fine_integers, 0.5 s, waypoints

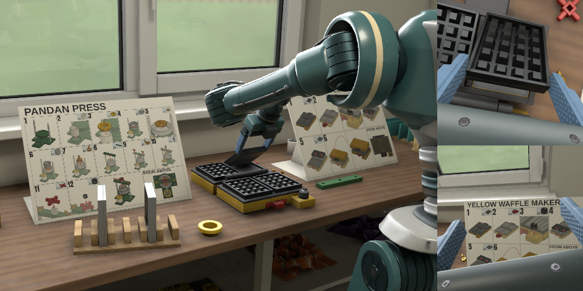R 487 -220 394, 89 44 -7, 45 -88 13, 110. L 592 231 114, 46 15 -87, 32 -95 0, 92. Base. Camera -841 688 563, 93 -23 -29, -23 -97 3
48727,-22039,39357,-20529,-6233,-19737,11000,59236,23052,11398,-29267,-4788,-7575,9181,0,0,0

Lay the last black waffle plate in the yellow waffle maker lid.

48764,-22079,39319,-20533,-6225,-19732,11000,57777,22568,8119,-29303,-4830,-7404,8115,23,-1,-3
